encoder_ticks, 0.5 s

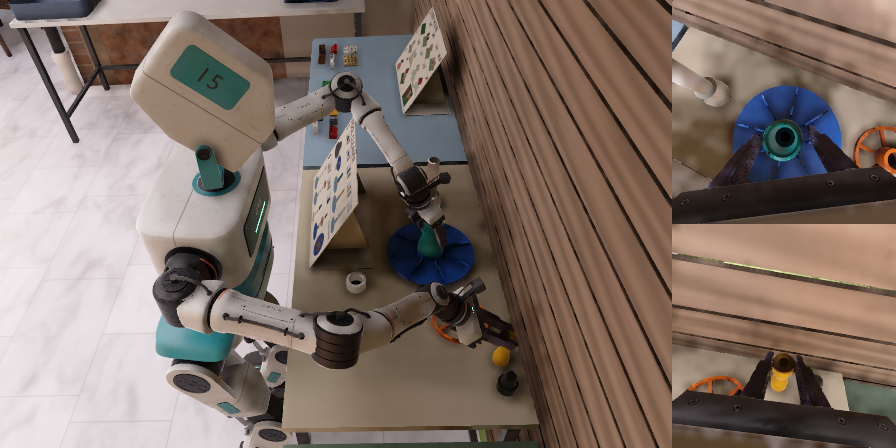R joints 90 16 -119 71 -138 39 -95, 727 -77 110, 76 11 -64, 14 -99 0, 38. L joints 104 37 -124 94 -102 66 -81, 555 269 96, 27 21 -94, 62 -79 0, 86. Torso joints 333. Base. Camera 446 -817 1212, -11 70 -71, 99 11 -5
3075,2226,696,2856,473,2490,963,38,3226,2472,640,3123,883,2797,1131,86,333,0,0,2048

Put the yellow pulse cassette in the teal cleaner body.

3106,2235,699,2884,503,2495,937,28,3244,2479,651,3111,906,2814,1098,86,333,0,0,2048
